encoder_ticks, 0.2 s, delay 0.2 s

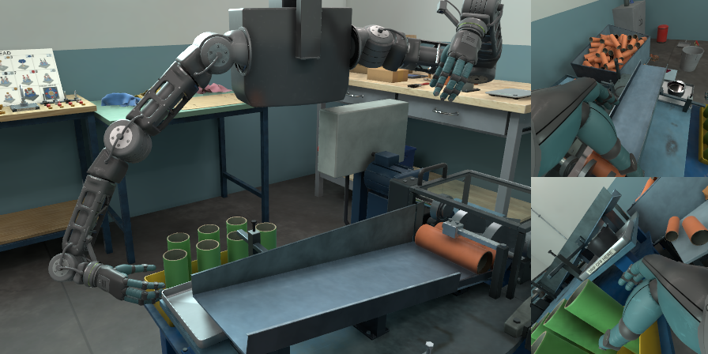R joints -2 52 -48 30 0 94 114, 232 -475 119, -8 98 -19, 100 7 -2, 85, tips 15 -3 124, 21 97 125, 4 96 125, -12 97 122. L joints 55 68 -32 126 101 -77 29, 411 185 579, -25 -32 -92, -84 54 4, 96, tips 15 12 123, 21 -106 124, 4 -106 125, -13 -107 122. Torso joints 304. Base. Camera 1273 -561 739, -88 33 -33, 35 94 -1
2023,2645,1500,2392,2045,3122,3351,85,15,-3,124,21,97,125,4,96,125,-12,97,122,2678,2827,1680,3484,3200,1177,2378,96,15,12,123,21,-106,124,4,-106,125,-13,-107,122,304,0,0,2048

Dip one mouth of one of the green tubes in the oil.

2014,2641,1504,2410,2049,3099,3338,78,15,3,124,21,90,125,4,91,125,-12,92,122,2677,2828,1680,3483,3202,1177,2377,96,15,12,123,21,-106,124,4,-106,125,-13,-107,122,304,0,0,2048
